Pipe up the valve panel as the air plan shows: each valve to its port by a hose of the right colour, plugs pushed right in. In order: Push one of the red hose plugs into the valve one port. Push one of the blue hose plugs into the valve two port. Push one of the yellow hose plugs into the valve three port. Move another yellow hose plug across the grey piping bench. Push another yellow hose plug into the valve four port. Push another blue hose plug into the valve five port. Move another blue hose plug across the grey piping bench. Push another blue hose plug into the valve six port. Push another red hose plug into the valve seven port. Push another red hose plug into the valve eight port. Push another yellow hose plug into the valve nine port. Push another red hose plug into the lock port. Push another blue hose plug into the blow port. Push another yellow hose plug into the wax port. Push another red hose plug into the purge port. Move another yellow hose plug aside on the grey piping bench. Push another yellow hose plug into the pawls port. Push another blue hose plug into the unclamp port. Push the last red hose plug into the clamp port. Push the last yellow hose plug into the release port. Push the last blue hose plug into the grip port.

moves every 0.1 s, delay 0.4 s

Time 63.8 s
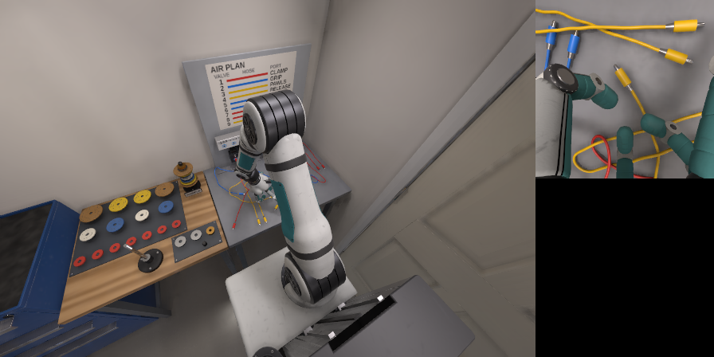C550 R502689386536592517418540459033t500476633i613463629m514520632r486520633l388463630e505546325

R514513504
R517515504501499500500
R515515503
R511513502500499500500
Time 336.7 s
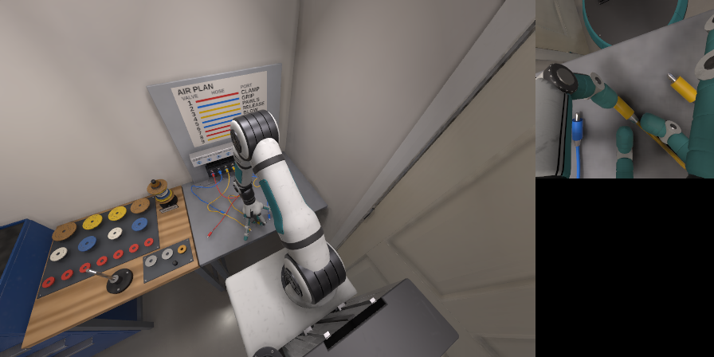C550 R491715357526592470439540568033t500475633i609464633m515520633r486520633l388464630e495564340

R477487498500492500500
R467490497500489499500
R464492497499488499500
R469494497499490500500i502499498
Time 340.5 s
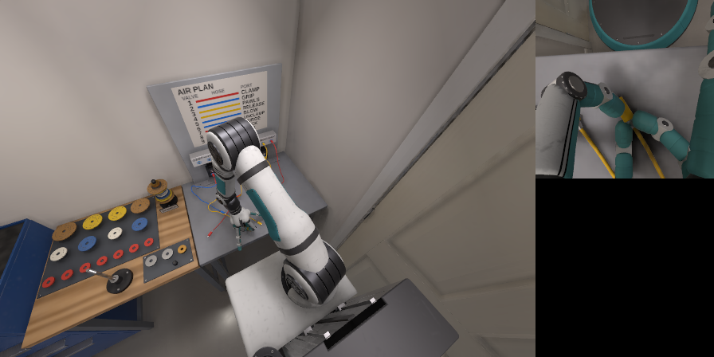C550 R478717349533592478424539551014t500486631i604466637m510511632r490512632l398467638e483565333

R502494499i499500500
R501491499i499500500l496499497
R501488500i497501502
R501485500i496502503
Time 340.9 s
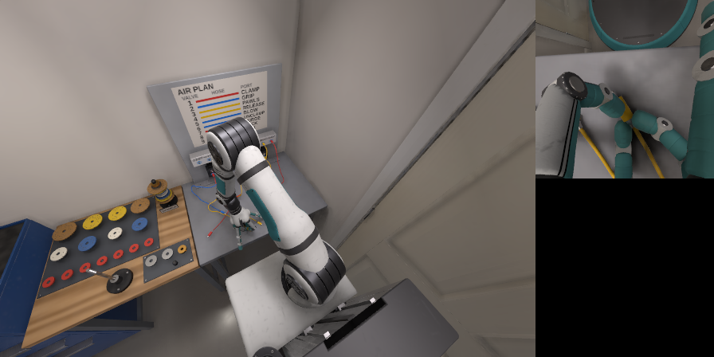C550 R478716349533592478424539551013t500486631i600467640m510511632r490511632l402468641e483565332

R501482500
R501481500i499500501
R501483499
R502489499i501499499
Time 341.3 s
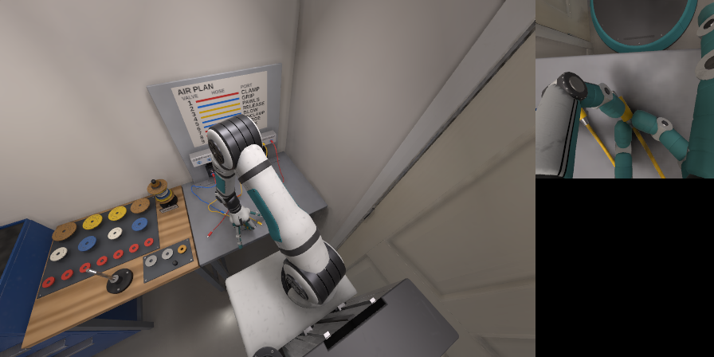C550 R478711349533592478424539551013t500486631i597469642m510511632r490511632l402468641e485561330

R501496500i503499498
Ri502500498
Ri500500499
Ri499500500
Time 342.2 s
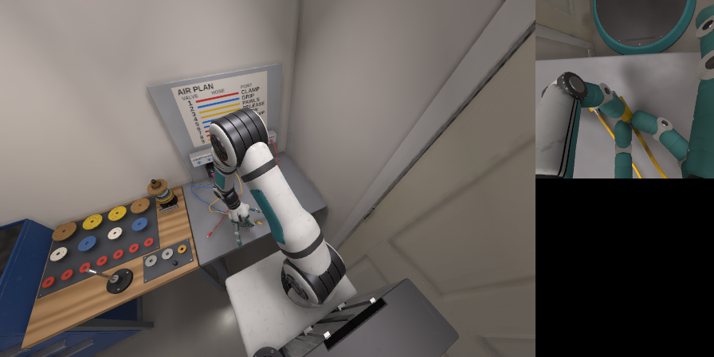C550 R478705349533592478424540551013t500486631i597468641m510511632r490511632l402468641e487556327

R494467509506475502500i498501501m496498498
R494468513506471502500r504498498l497499498
R494470515506468500500
R495472517506467498500
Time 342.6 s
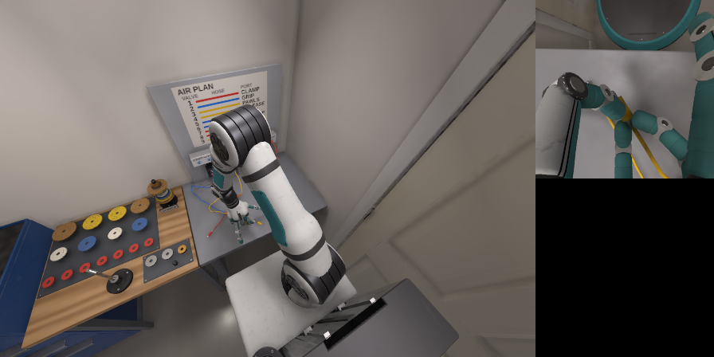C550 R476698350533593488416536540011t500488629i591470644m510510631r490511631l402468642e490549319

R496476520506467496500
R496479522506467495500
R497482523505468493500
R498484525505468491500
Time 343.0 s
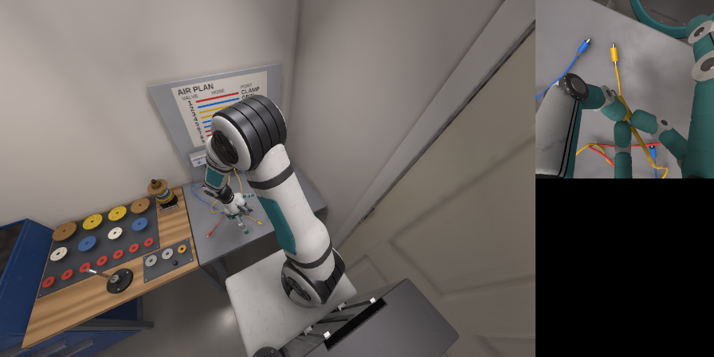C550 R473684357532594512405533501011t500489629i589471645m510510632r490510632l403468642e496541309

R498487527505468490500
R499490528505469488500
R500493529504470487500
R500495529503470486500
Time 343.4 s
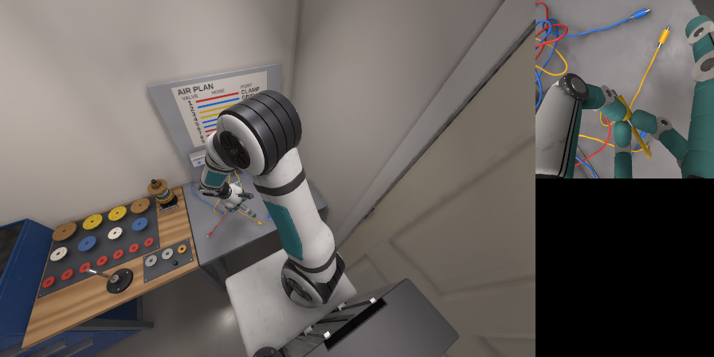C550 R471675369529589534420542458011t500489629i589471645m510510632r490510632l402468641e499538305

R501496530503471484500
R501497531504472484500
R501498532503472484500
R502499532503472483500t500501501
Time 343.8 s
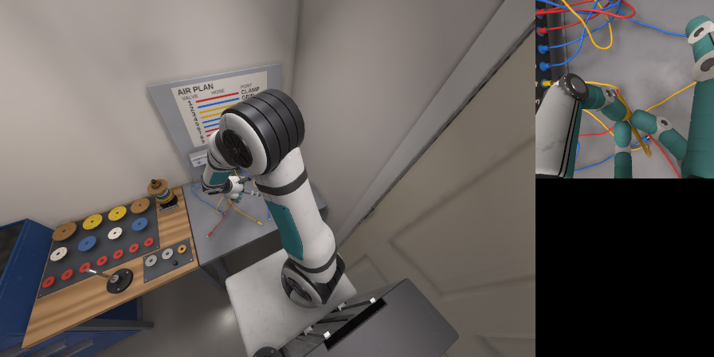C550 R470671382524582552457557430010t500489629i589471645m510510632r490510632l402468641e499539307

R502499534504474483500
R502499536504475483500t500501500r504498497
R503499538504476483500t500501500m495497498
R502499539504479483500
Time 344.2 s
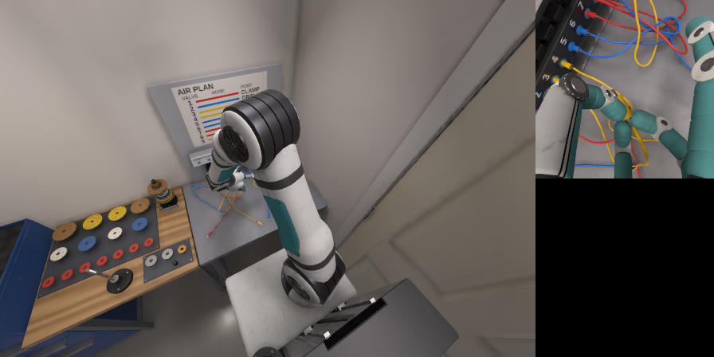C550 R470670397519574564507564424010t500489629i589471645m510510632r490510632l402468641e499541312

R501499539504482486500r505497497
R500499537504486489500t500501500
R498499532504490493500
R496499525503494496500t500501500
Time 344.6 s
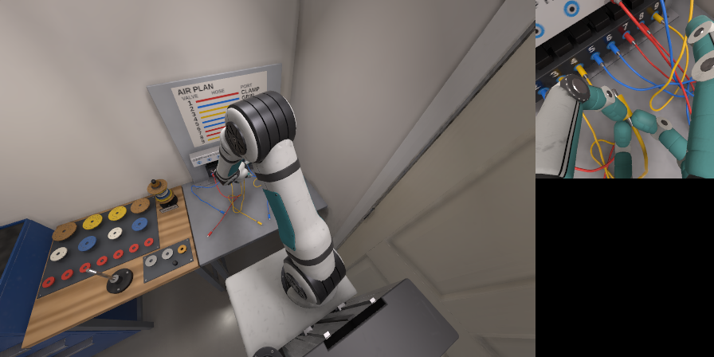C550 R471670413511567573551559438010t500490629i589471645m510510632r490510632l402468641e498545320

R496499516502497498500m495497497r505497497
R497498510
hold
R501499501t500501500
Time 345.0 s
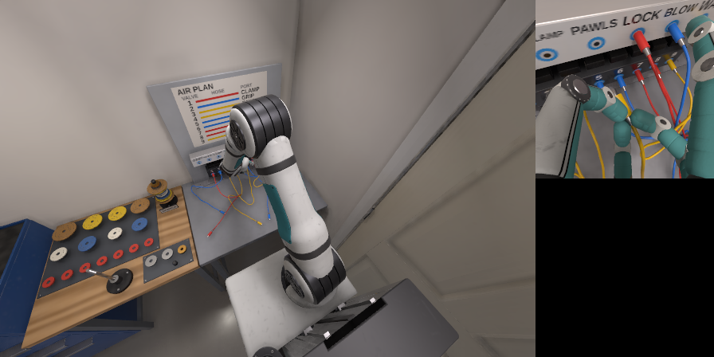C550 R469669429507562578571552452009t500490629i589471645m510509633r490510632l402468641e498550327

hold
hold
R500498503m495497496r506497496
R498497507
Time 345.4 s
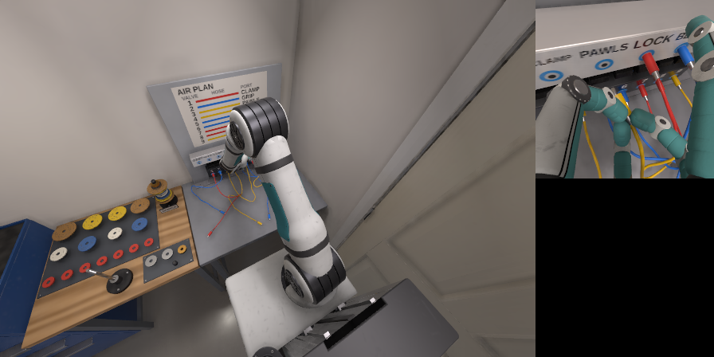C550 R468669433506561579572552454008t500491629i589471645m509509633r490509632l402468641e498552329

R498497509
R497497508
R498498507
R498498507
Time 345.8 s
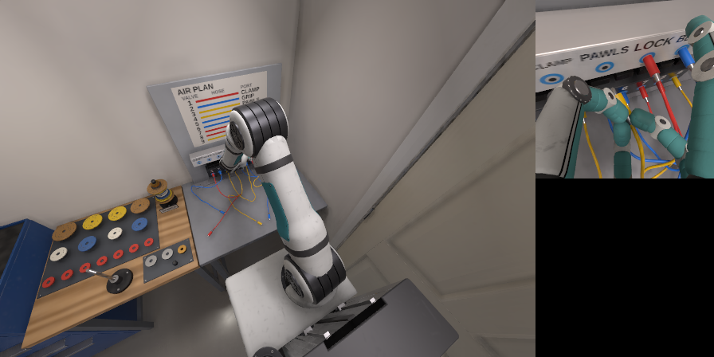C550 R467669434506561579572552454007t500491628i589471645m509509633r490509632l402468641e497552329

R498499506
R498499505
R498498503
R498498501
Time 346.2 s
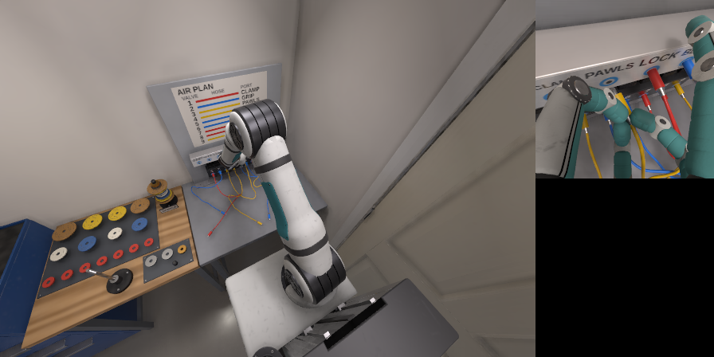C550 R466668438506561579572552454007t500491628i589471645m509509633r490509632l402468641e497553330

R497498500
R496498501
hold
Rr506497497
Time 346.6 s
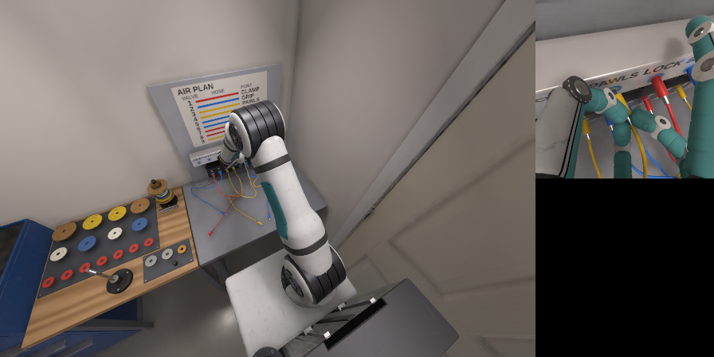C550 R464668440507561579572552454007t500491629i589471645m510509633r490509632l402468641e496555331

hold
hold
hold
hold
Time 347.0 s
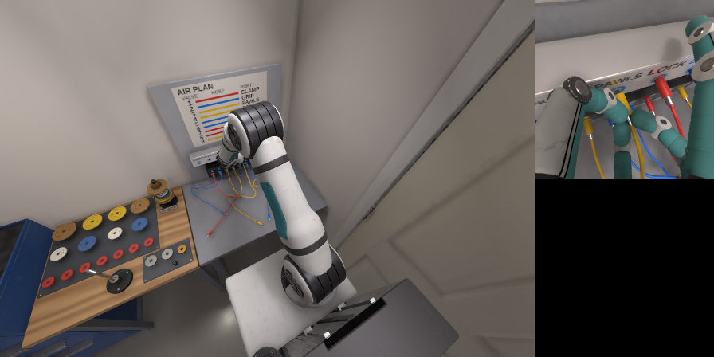C550 R463668440507561579572552454007t500492629i589471645m510509632r490509633l402468641e496555332

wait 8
Rt500503499i501500500m493495495r507495495
R499498503t500503498i500499500m493494494r507494494
R498498505t500503498m492494494r508494494
R497498507i499500500
R496498508
R496498508t500501500
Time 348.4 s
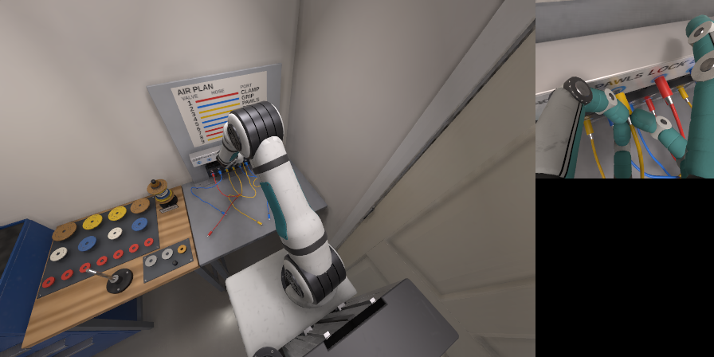C550 R463668440507561579572552454007t500493628i590471645m510509632r490509633l402468641e495555332

R496497508
hold
hold
R499498504t500499502m493494496r507495496
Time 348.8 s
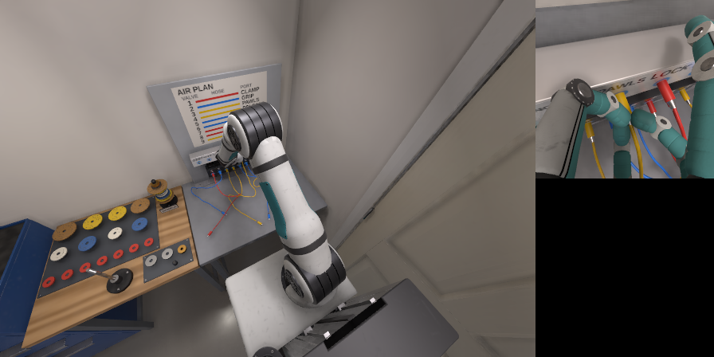C550 R463668441507561579572552453005t500495627i589471645m510509632r490508632l402468641e495556333

R501498500t500498502m494495497r507496496
R502498497t500497502m494496497r506497496
R503498496t500498502r506497497
R504498494t500498502m495497497r506498497
R505498492i501500500m495498497
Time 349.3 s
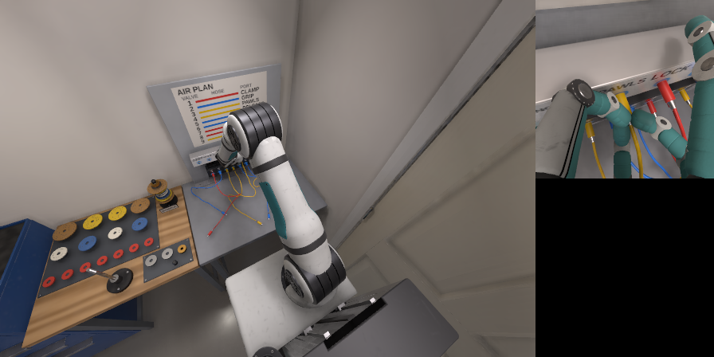C550 R463668441507561579572552454005t500495627i589471645m509509632r490508633l402468641e495555332

R504498492t500499501i503499499l497499498
R504498493i503499499r505499498l496499497
Ri503499498m496499498l496499497
Ri503499498
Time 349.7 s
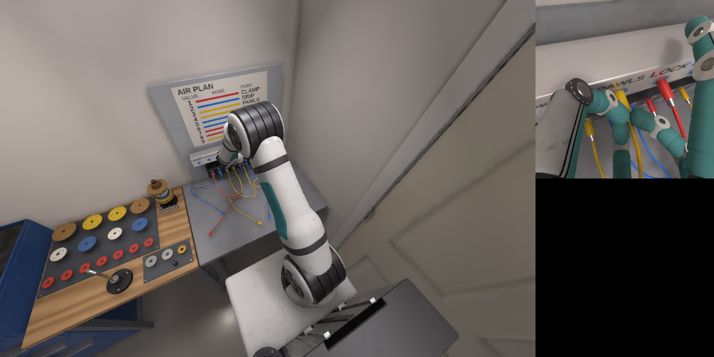C550 R464668439506561579572552454004t500493629i589471645m509508633r490507633l402468641e496554330

Ri503499498l496499497
Rt500498502i520494486m497501500r504501500l486495488
Rt500496502i515495490m499503500r502505500l488496490
R503498495t500493502i512496491m501507500r500509499
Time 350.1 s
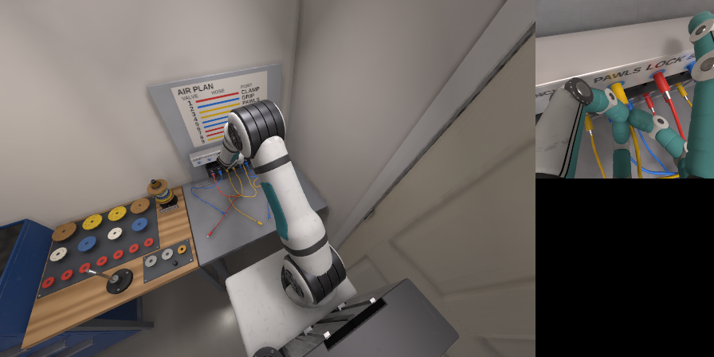C550 R464668437506561579572552454003t500492630i592470644m508507632r492505633l401468641e496554330

R504498493t500491501i506498495m503510499r497512498l496499496
R504496490t500489500m506512499r494514498
R505495488t500490500m506508500r492514499
R506494484t500494500r496505501
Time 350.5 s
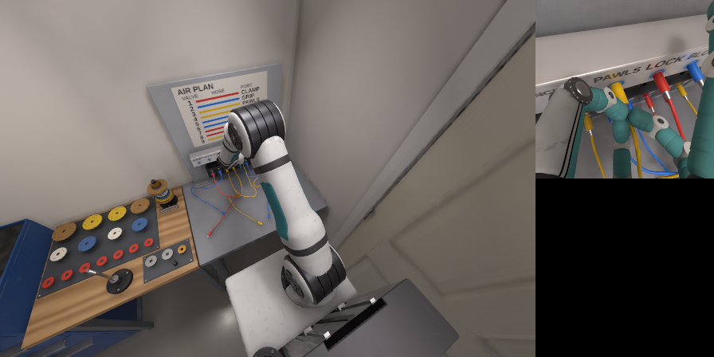C550 R464668437506561579572552454006t500489632i608465633m508508633r492507633l394465635e497553329

R508493479500501501500m501501501r499499502
R513494472498507505500l495498496
R517496466497514510500
R519499465497522516500
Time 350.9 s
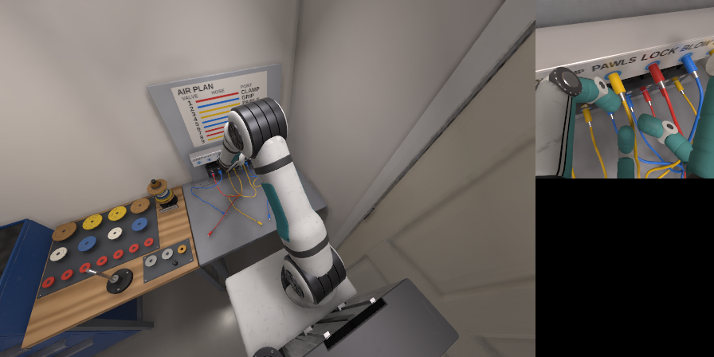C550 R466666433506561579572552454033t500477632i613463629m514520632r486523631l394466636e498550326

R520503468496528519500l496499497
R520506471496532521500l496499496
R519507474497535521500
R518507477498536520500
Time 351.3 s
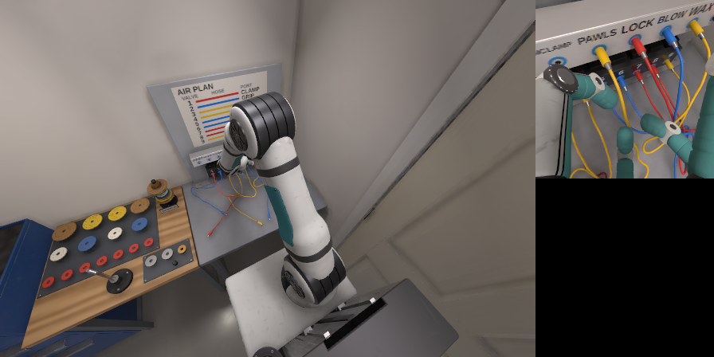C550 R471665419511564576558558443033t500476632i613463629m514520633r486520633l392465633e500544319

R517508478499537519500
R516508480499538519500
R515509481499538518500
R515509482500539517500
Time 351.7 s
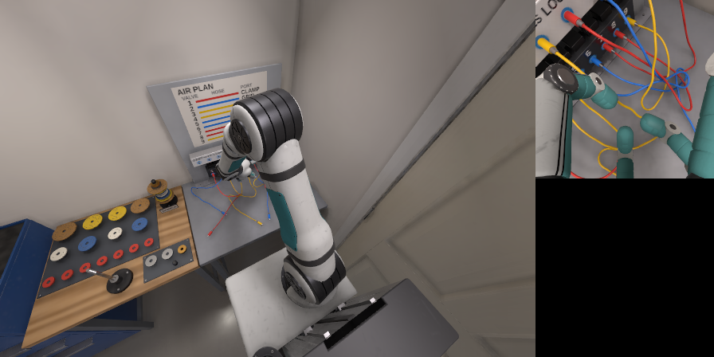C550 R479667407524572565504566425033t500476632i613463629m514520633r486520633l388464630e501542315

R514510483500539516500
R514511484499540514500
R515512485499540513500
R514513485499540512500
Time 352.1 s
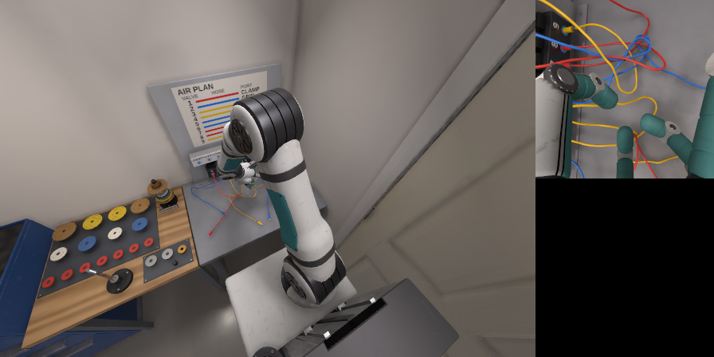C550 R486672397535581547445559441033t500476632i613463629m514520633r486520633l387464629e501542316

R514513485498541511500
R514514486497541509500
R514516487497541508500
R514518488496541507500
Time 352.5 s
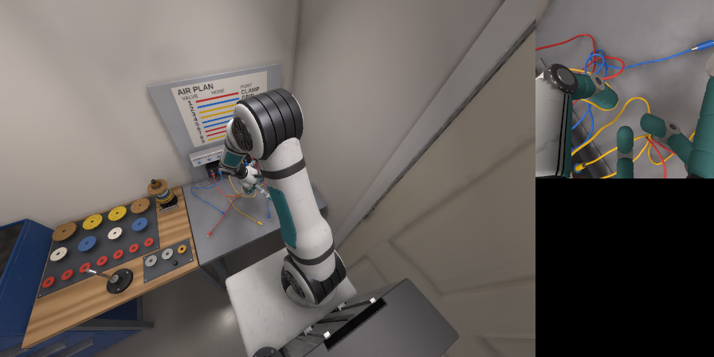C550 R491677390539588527413545482033t500476632i613463629m514520633r486520633l387463629e502543319

R514519488495541505500
R514522489494541504500
R515524489493539503500
R514526489493535502500
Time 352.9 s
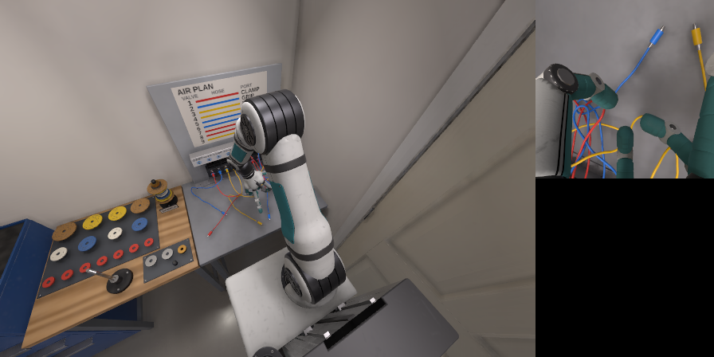C550 R496684383535594500413532539033t500476632i613463629m514520633r486520633l387463629e504546325

R512527490493530501500
R509523494494520500500
R505516497497510500500
R501508498
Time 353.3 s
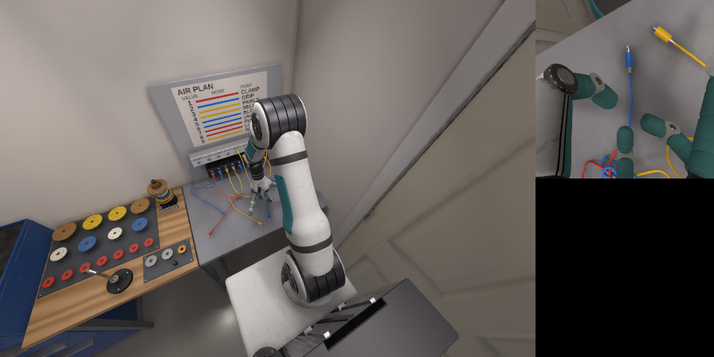C550 R502695376518594471456534583033t500476632i613463629m514520633r486520633l387463629e510555338

hold
R501499499500500500500
hold
R501500499
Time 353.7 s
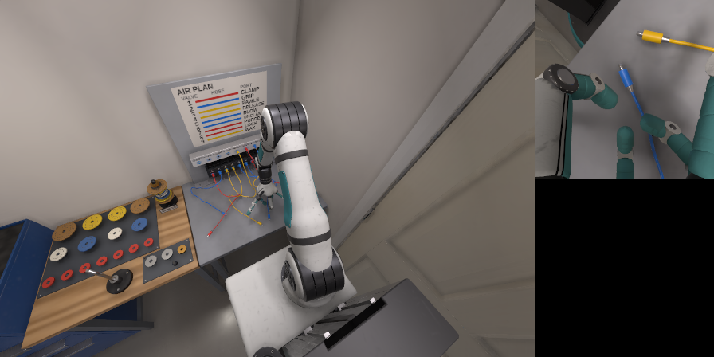C550 R504704374509592461480540589033t500476632i613463629m514520633r486520633l387463629e512561344

R501504495500501500500
R501508491499503500500
R502512487500506500500
R502514485501509501500
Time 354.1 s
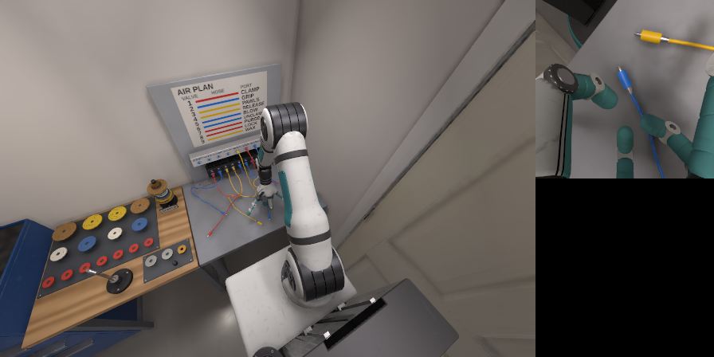C550 R504704374509592461480540589033t500476632i613463629m514520633r486520633l387463629e512561344

R502514486500509501500
R502513490500506500500
R501511495500504500500
R501509497
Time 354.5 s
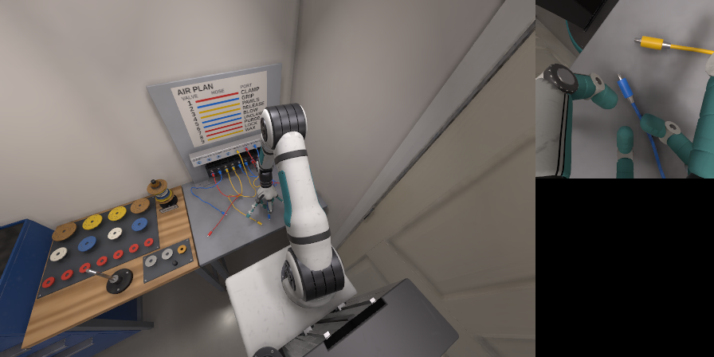C550 R504709369506592460486540591033t500476632i613463629m514520633r486520633l387463629e513563346

R501506499
R500503500
hold
R500501499
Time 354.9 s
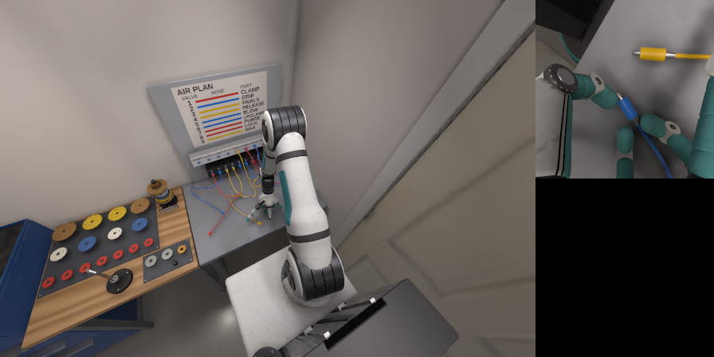C550 R504715366502592460494540591033t500476632i613463629m514520633r486520633l387463629e513566348

Rm501501500
hold
Rt500501500m500499500r501500500
Rt500505501m497496501r503497501
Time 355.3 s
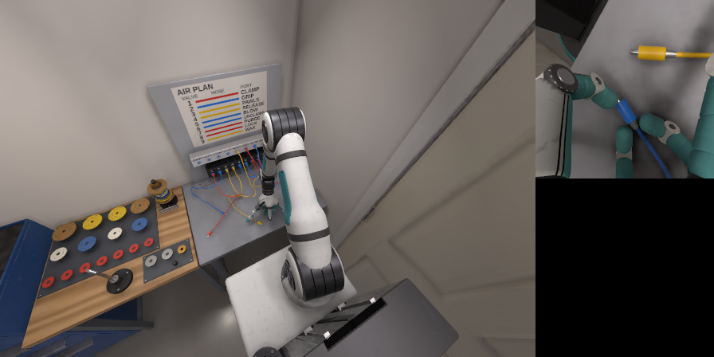C550 R504716366502592460494540592032t500476632i613463629m514519632r486519632l387463629e513566349

R501500499t500508501m495494501r505494501
Rt500510500m494492500r507492500
Rt500501499m499499499r501499499
Rt500502498i497501502m498498498r502499498l503501503
Rt500501497i494502505m498499497r502500497l506502505
Rt500503498i494502505m497498498r503498498l506502505
